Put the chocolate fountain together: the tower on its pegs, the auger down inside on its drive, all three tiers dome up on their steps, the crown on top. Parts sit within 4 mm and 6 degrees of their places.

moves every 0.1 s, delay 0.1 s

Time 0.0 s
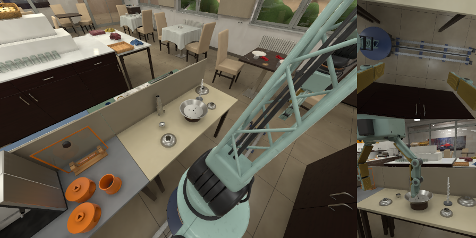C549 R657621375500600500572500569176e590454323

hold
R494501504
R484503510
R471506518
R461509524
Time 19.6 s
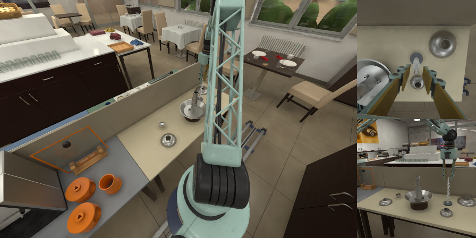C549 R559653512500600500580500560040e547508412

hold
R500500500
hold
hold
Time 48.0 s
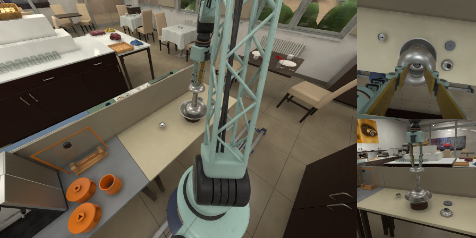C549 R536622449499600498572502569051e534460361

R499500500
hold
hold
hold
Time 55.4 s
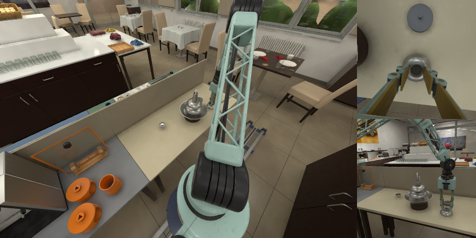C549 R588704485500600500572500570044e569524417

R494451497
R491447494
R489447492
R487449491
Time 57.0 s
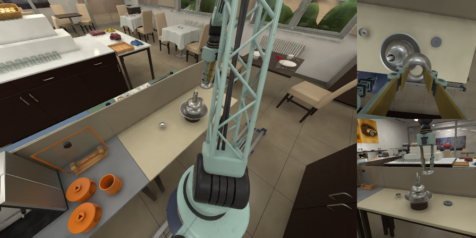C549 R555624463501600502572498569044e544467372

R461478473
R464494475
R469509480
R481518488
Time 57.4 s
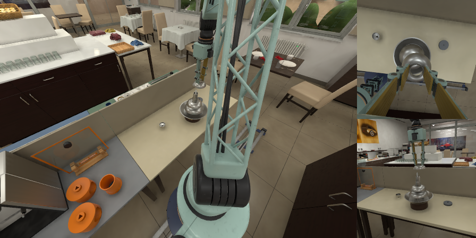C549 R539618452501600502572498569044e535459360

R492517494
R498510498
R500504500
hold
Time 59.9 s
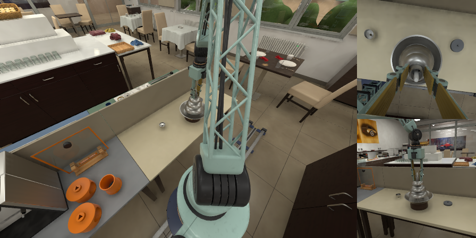C549 R536651450500600500572500570047e534472379

hold
hold
R500498500
R500488500
R500474500
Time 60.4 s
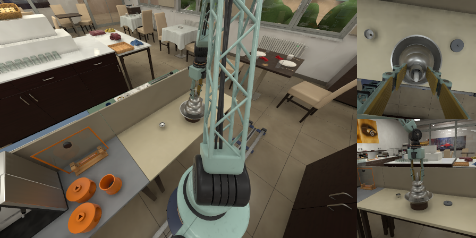C549 R536650450500600500572500570061e534472379

R500459499
R498451499
R492452497
R483461493499500500519
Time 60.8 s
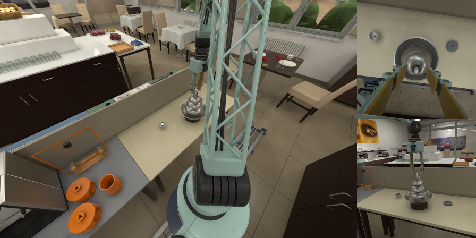C549 R535635450500600501572500570061e534464368

R470482487
R459501482499500500500
R454516481
R455524481
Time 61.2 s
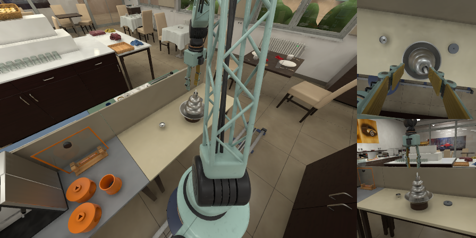C549 R524626445500600501572499569080e528459360

R458529481
R459533481
R460534482
R461536483
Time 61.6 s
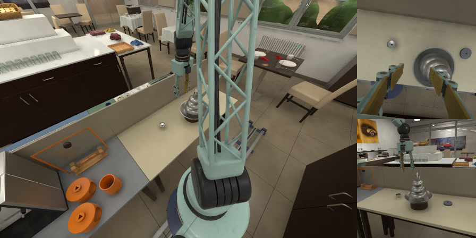C549 R506637436501600500572499569080e517461363

R462538483
R464539484
R465540485
R466541485
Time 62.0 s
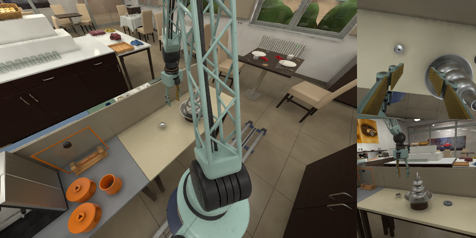C549 R489653429502600500572499569080e505468370

R467542485
R469543486
R471545487
R473547488
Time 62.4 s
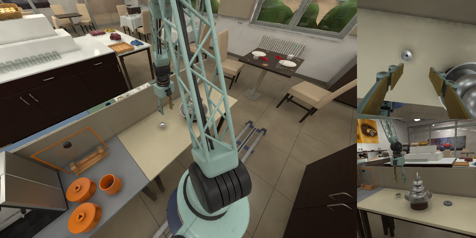C549 R475671423501600500572499569080e492478379

R477547490
R482546492
R489536495
R495523497
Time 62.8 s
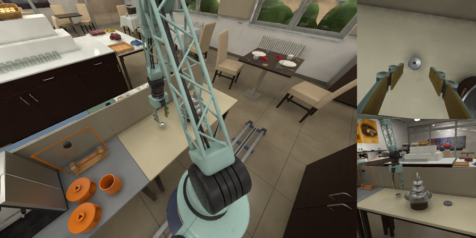C549 R466690419501600500572499569080e479493389

R499511499
hold
hold
hold
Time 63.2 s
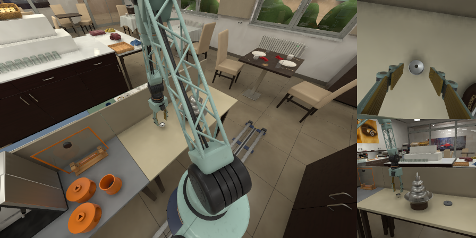C549 R464697418500600500572500569080e476498392

R500508499
R500516499
R500523500
R500524500
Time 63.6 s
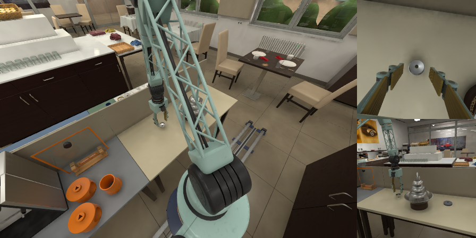C549 R464700418500600500572500570080e476500394

R500520500
R500513501
R500505500
hold
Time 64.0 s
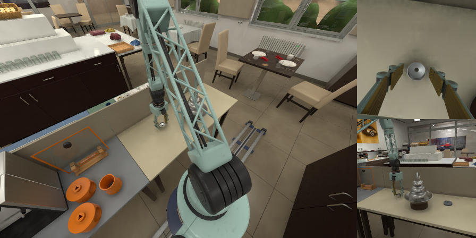C549 R464708418500600500572500569080e473508399

R500500500
R500500500500500500461
hold
R500500500
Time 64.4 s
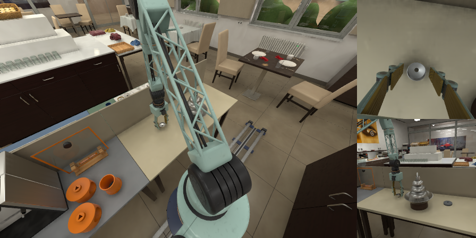C549 R464709418500600500572500569080e473508399

hold
hold
hold
hold
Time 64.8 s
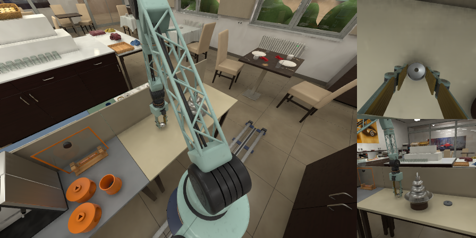C549 R464709418500600500572500569055e473508399

hold
R501487500
R502472501
R507458502
R511453505
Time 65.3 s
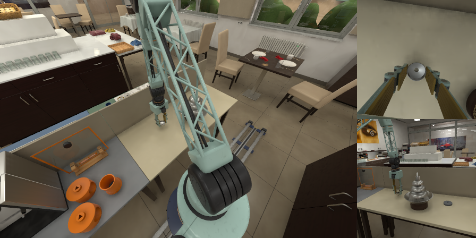C549 R465701418500600501572500569055e475503396

R517450507
R520450509
R523453510
R526454511
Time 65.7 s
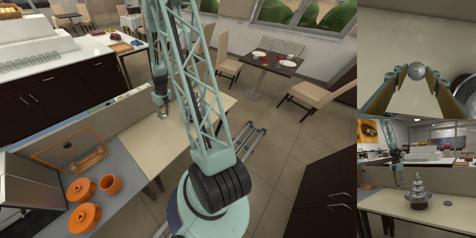C549 R472680421499600501572500569055e486486385

R529455513
R531457513
R533459514
R534460515
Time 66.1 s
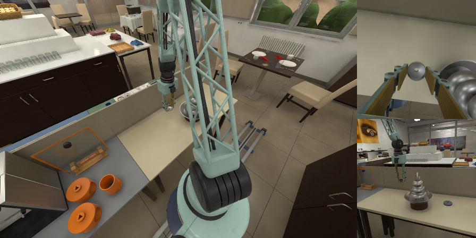C549 R483663426499600500572501570055e500473375

R535461516
R536463516
R538464517
R539465518
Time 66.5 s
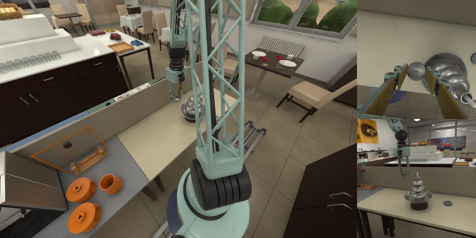C549 R499644433499600500572501569055e512464367

R540467518
R541469518
R543472519
R544475520
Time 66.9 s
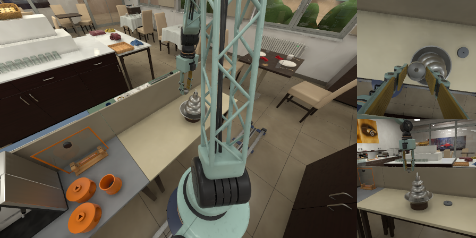C549 R514632440499600500572501569055e523460361

R544483519
R541491518
R529503513
R516511507
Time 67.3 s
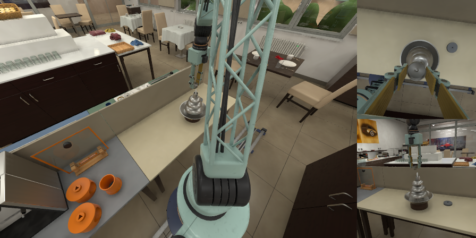C549 R533624448498600499572502569055e532459361

R506510503
hold
hold
hold
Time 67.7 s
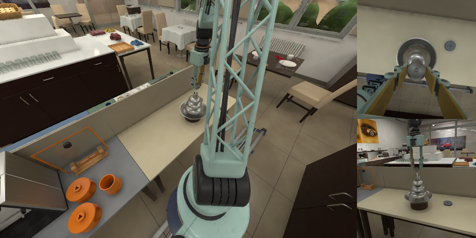C549 R536627450500600500572500569055e534461364

hold
R500506500
R500511500
R500514501
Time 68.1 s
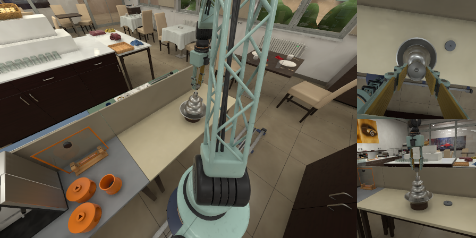C549 R536628450500600500572500569055e534461365

R500513500
R500513500501500500500
R500513500
R500513500
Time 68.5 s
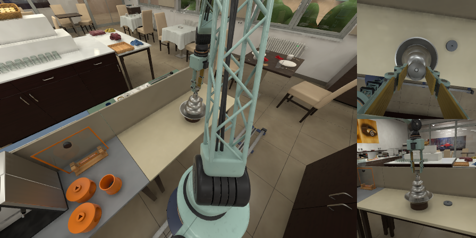C549 R536634450500600500572500569055e534464368

R500512500
R500510500
R500508500
R500505500
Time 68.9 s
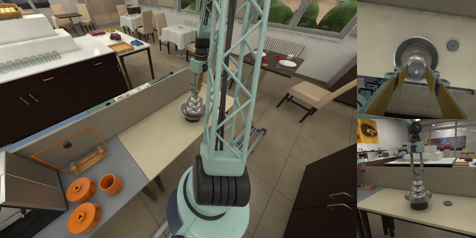C549 R536639450500600500572500569055e534466371

hold
hold
R500501500500500500518
hold
hold
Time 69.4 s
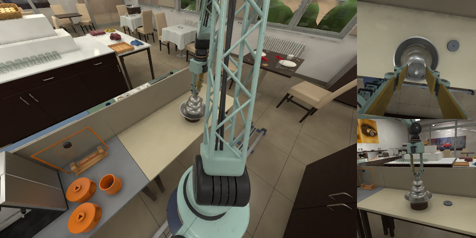C549 R536640450500600500572500569055e534466372

hold
hold
hold
R500493500
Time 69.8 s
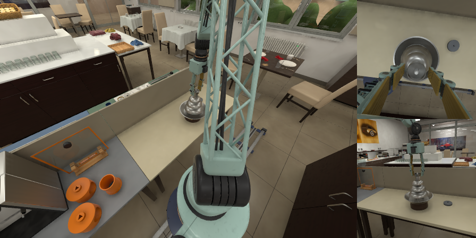C549 R536640450500600500572500569073e534467372

R500482500
R503470496
R508463491
R517465482
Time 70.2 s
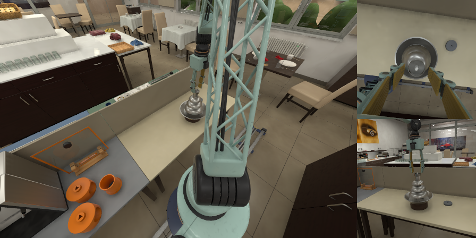C549 R537631449500600501572499569073e534463367

R526472473
R532481467
R532488466
R527493472
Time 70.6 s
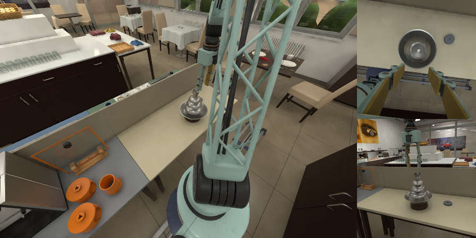C549 R547620437499600502572499569073e538455353

R519497480
R511499489
hold
hold
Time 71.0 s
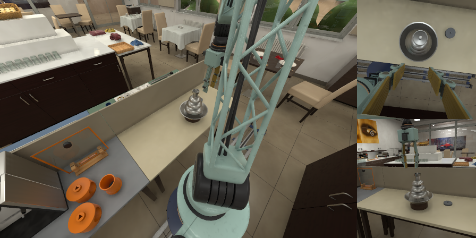C549 R555619430499600502572500569073e542452345

hold
hold
hold
hold
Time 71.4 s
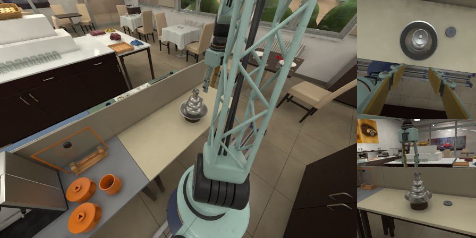C549 R555619430500600500572500570073e542452346

hold
hold
hold
hold
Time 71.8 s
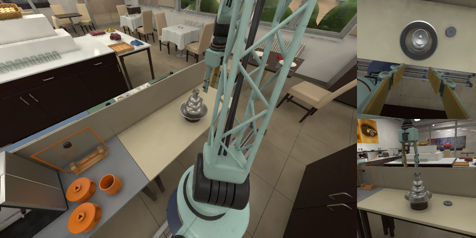C549 R555619430500600500572500569073e542452346

hold
hold
hold
hold
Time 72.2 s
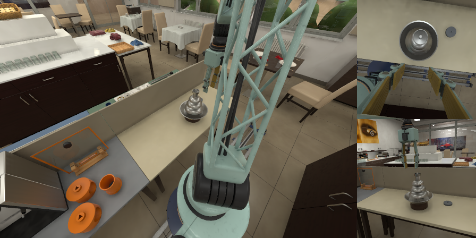C549 R555619430500600500572500569073e542452346

done
